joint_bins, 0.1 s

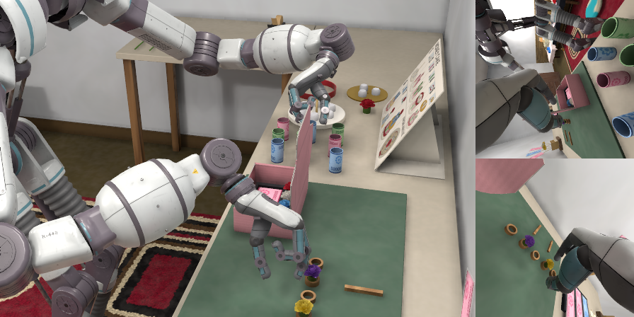R joints 51 45 -43 115 4 -84 37, 705 -293 97, 14 -42 -90, 99 4 14, 27, tips 21 25 153, 22 92 155, 9 55 92. L joints 56 40 -21 86 111 -100 -145, 687 230 181, 35 -74 -58, 91 42 0, 17, tips 22 -32 153, 23 -84 155, 9 -54 93. Torso joints 483. Base. Camera 872 -1222 900, -23 84 -50, 97 25 -2

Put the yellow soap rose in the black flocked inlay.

131 127 126 123 127 130 123 58 128 128 128 128 128 128 128 128 128 128 128 128 128 128 128 128 35 128 128 128 128 128 128 128 128 128 128 128 128 128
